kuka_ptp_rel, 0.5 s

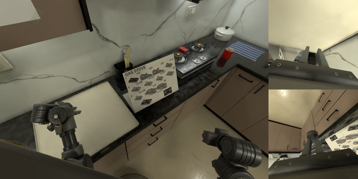R joints -8 3 -2 139 7 -96 -4, 421 -271 192, 56 0 -83, 0 100 -1, 13. L joints 7 -4 35 123 63 -110 -118, 405 439 147, 58 -9 -81, 36 92 16, 27. Torso joints 939. Base. Camera 125 20 772, 63 16 -76, 25 -97 0

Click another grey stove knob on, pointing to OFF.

R: PTP_REL {A1 -0.07, A2 0.04, A3 -0.04, A4 0.09, A5 -0.15, A6 0.01, A7 0.20}
R: GRIP(6.9)
L: PTP_REL {A1 12.84, A2 9.41, A3 23.61, A4 -22.89, A5 -17.18, A6 1.68, A7 -26.89}
